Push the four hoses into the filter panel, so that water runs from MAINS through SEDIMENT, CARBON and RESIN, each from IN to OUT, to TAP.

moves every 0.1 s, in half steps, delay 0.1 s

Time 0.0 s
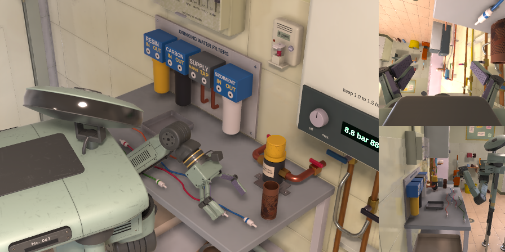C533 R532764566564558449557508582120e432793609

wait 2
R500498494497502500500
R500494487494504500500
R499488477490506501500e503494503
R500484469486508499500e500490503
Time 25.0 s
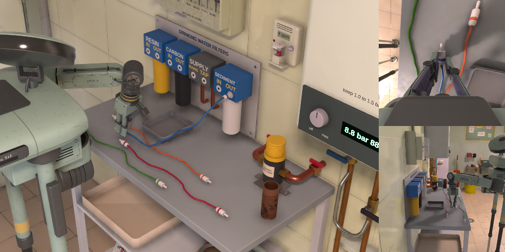C533 R446786698481597516560499580014e369733674

R512454524507528499500e502482493
R516456528507534499500e502488496
R517458533506536498500
R519462531506538498500
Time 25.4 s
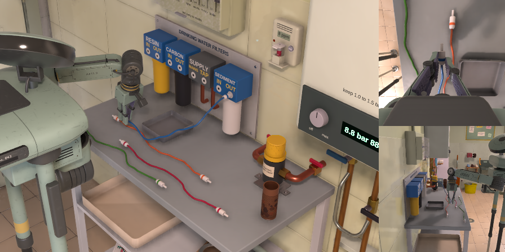C533 R449776703486596524576495565014e369729672

R517468530504538499500
R519470529506538500500
R520472530506536500500
R519474529504536499500
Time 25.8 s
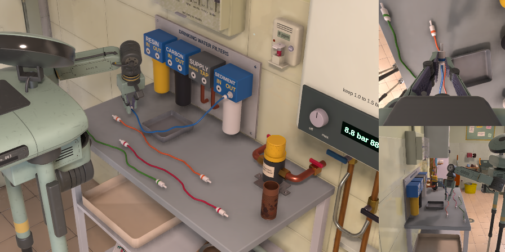C533 R453769709494595530590492542014e370730673

R519474529503538500500e503502503
R519472529504538502500
R519470529504538505500
R519470529503538503500
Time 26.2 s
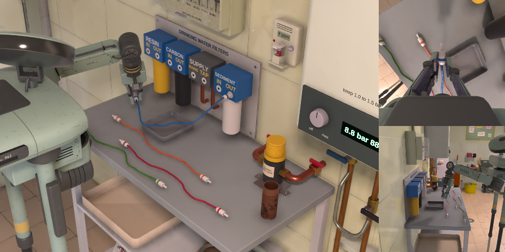C533 R457764715502594533598493516014e371731675

R520468527501538504500
R519468526501538504500
R519466526501538507500e523490509
R518466527501536507500e525488508
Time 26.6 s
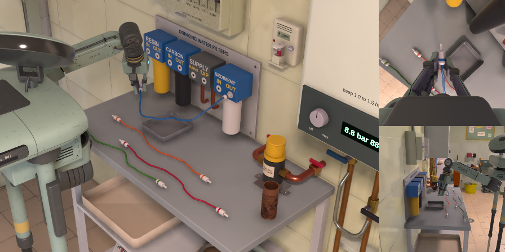C533 R461757721508594532599496488014e375732677

R520464527501538507500e529488510
R519464526498536507500e530490511
R519462526498536507500e537488513
R519462526498538507500e535488510
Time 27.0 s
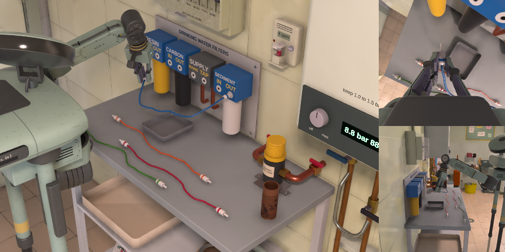C533 R465749726511595529593501463014e381729679

R519466526498538507500
R522472526498536507500
R525486526500536506500
R528500526500536503500
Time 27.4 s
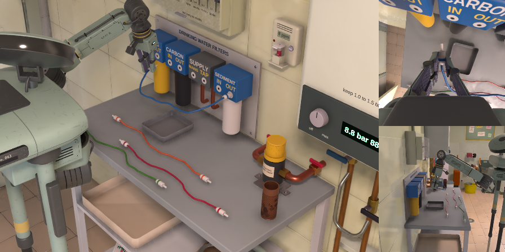C533 R469743732513596523579504439014e389727681

R525508523501528502500
R519508516501520502500
R512504508
hold
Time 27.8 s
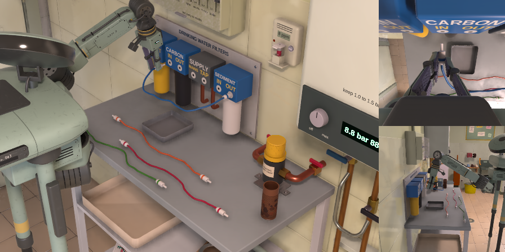C533 R474744736516597521566505425014e395729684

hold
hold
R511498509500502500500
R520498517e525492502
R524498519e527490501
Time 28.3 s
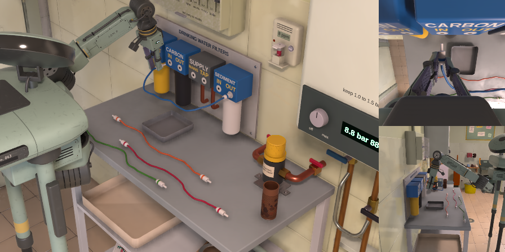C533 R475744737516596521566505425014e397729684

R520498517
R519500516502500496500
R522502520503500495500
R527502522506500495500
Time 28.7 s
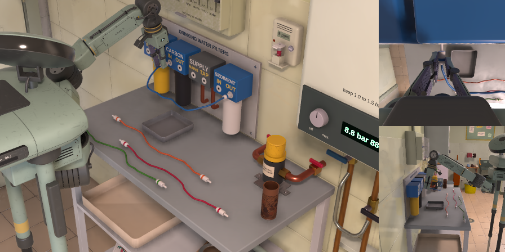C533 R479744740516597520565505425015e402727685

R529502525508500494500
R528502524
hold
hold
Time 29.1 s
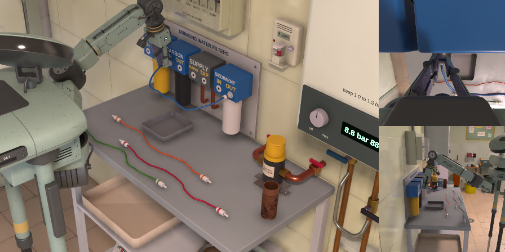C533 R481744742516597520565505424014e406728685

R508500506505500496500
R499500498502500499500
R497498497
hold
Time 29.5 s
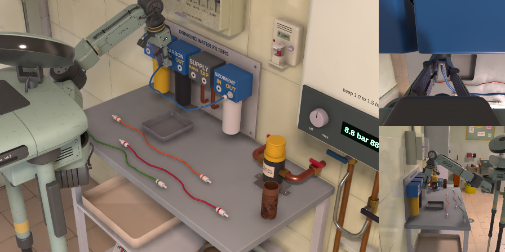C533 R481744742516597520565505424014e405728685

R499498498
hold
R499498498500500500510
R499498498500500500506
R499500498
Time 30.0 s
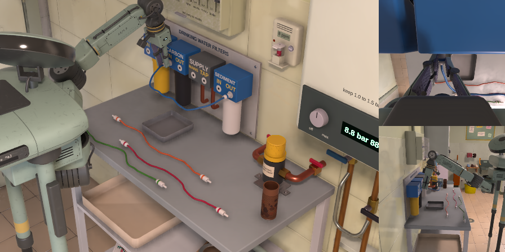C533 R481744742516597520565505424017e405728685

hold
hold
hold
R494478490500502500509e494484492
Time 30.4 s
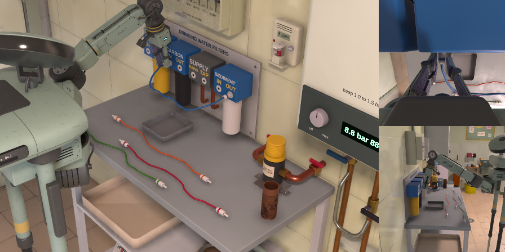C533 R481744742516596521565505424021e405728685

R485460476500504500500
R481460456504510499500
R483478436507518499500
R489494415510528499500e437506488
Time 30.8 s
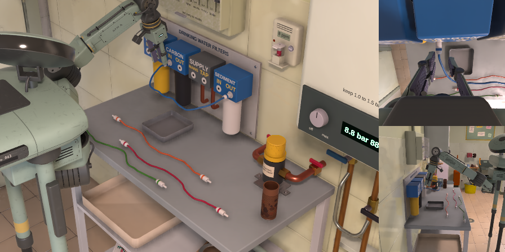C533 R478737735518596522561507421030e401725684

R493502399510534499500e437512488
R499508388508538501500e447516490
R505514388507538502500e464518494
R514518389505540503500e477516498
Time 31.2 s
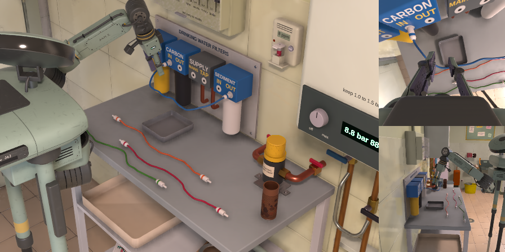C533 R477738714523594524541513410030e388727681

R518520388503540503500e488516502
R522522390503540503500e501516507
R526524391503540503500e511514509
R530528393500540503500e520512512
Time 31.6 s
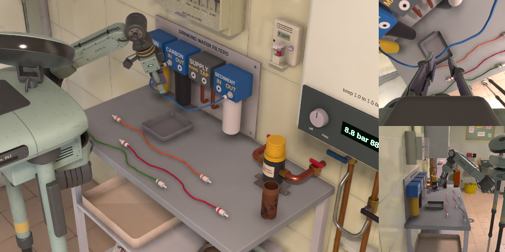C533 R480742691528594522514518403030e385730681

R533532396500540503500
R537536401500540503500
R539540407500542503500
R540544414498542504500e547514518
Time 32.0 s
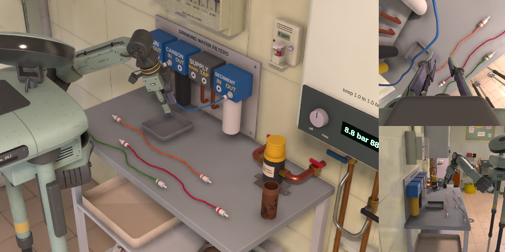C533 R487749670531594514486520403030e390733684

R541548421498540504500
R545552426500540503500
R547556432500540503500
R549560437497540503500e563528515
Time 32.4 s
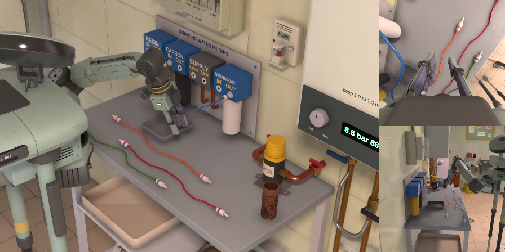C533 R497761652531595504454519413030e405738689

R549562446497538503500
R548566451496538501500
R546566458494536500500
R535558473494530500500
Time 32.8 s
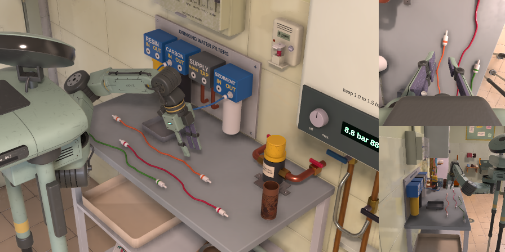C533 R506772642529595495434516426030e414743691

R523546483496520498500e519536504
R510526494497510497500e506518500
R503508497499504498500
R498500501
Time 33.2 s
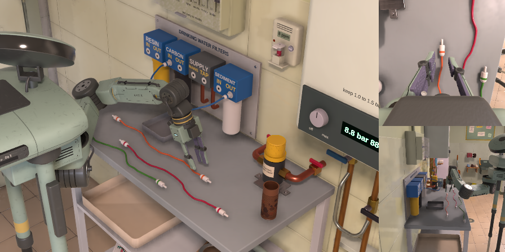C533 R510781639529595489426515435030e420751692

hold
R501502502
R506516498500502500500
R512532495
R513542494500502500500
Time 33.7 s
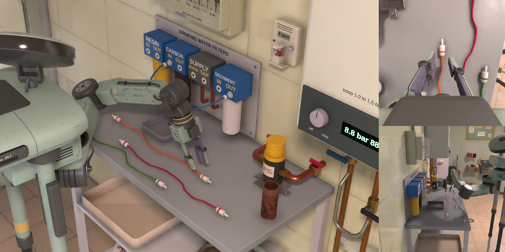C533 R510782639529595488425515435030e420752692

R513544494502502499500
R512538495
R507528496
R503514497
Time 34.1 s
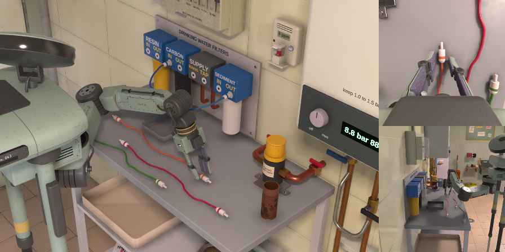C533 R513790638529595488424515436030e422757692

R502506499e502496499
Re496496501
R503506500500500500470
hold
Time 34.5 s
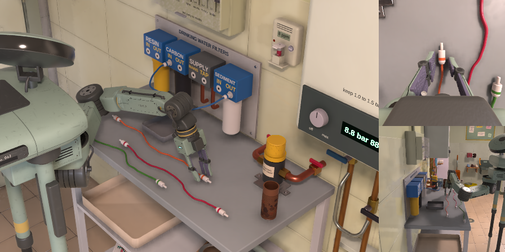C533 R513791638529595488424515436029e422757692

hold
R503506500
hold
hold
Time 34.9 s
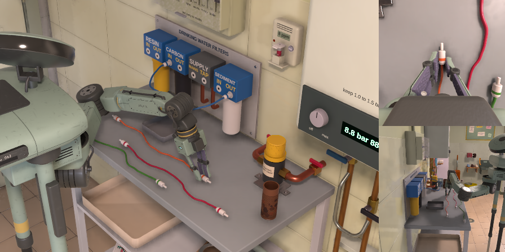C533 R513792638528595488424515437015e422757692

hold
hold
hold
hold
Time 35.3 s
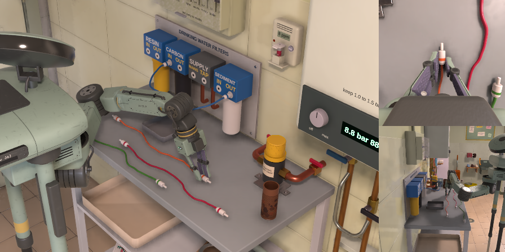C533 R513792638529595488424515437015e422757692

R497478503500498500500
R492454506500494500500
R482442513502484499500
R474444519502476499500
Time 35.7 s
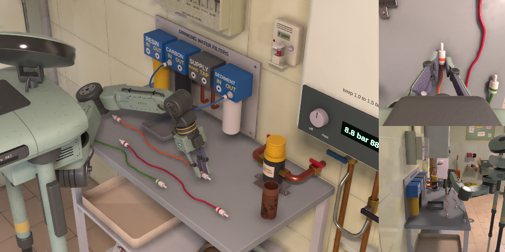C533 R513787638529595489425515435015e422755692

R471442525502468499500e466454494
R468440527500464500500e462450493
R469438531502462499500e463450490
R470436533500460497500e461454488
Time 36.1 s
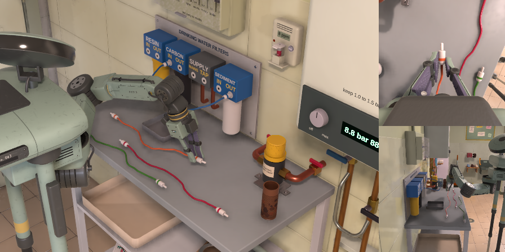C533 R507775643532595496441516421015e415746691

R474438535500460497500e466456487
R479438537499460498500e470456486
R481440540499462498500e474456485
R487444540499462498500e479458484
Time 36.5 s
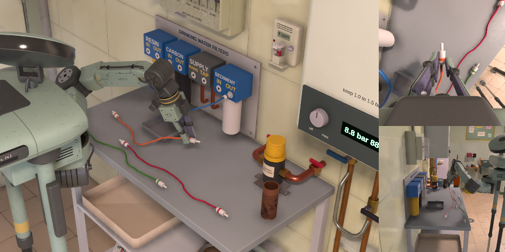C533 R501762650533594505467517407015e407737689

R492444543499462498500e483458483
R498446547499462498500
R500450552497460500500
R501458557496460498500
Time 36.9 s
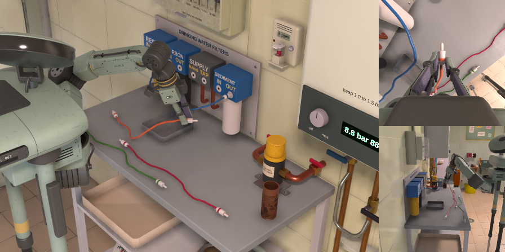C533 R499750660532594513494516401015e404728685

R500466562496462498500
R500472568494462500500e492476488
R500480571493462498500
R499488577493460498500
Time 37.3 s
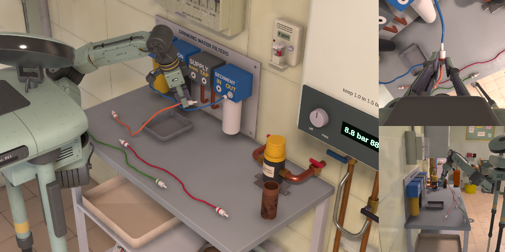C533 R499742672528594518521512403015e403722683

R499496582492462499500
R500502584492462499500
R509510579492462499500e513494500
R520514570494464500500e523492499
